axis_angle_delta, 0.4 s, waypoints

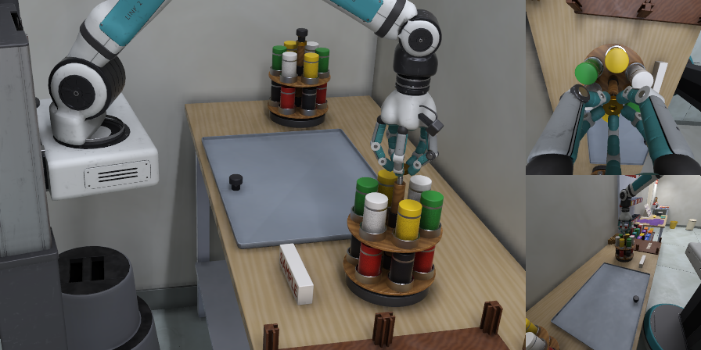R 582 -285 266, 0 0 -100, -50 87 0, 26, tips 0 -21 145, 20 -6 145, 12 16 145, -12 17 145, -20 -7 145. Base. Camera -131 -1327 873, 34 82 -46, 93 -37 3

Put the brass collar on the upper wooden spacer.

position: 0.0 0.0 -1.0; rotation: 0.19 -0.20 -0.96 0.6; gripper: 1.1; thumb: 0.0 1.1 -0.6; index: -1.7 0.4 -0.9; middle: -0.9 -1.2 -0.9; ring: 0.9 -1.3 -0.9; little: 1.7 0.7 -1.1
base: 0.0 0.0 0.0
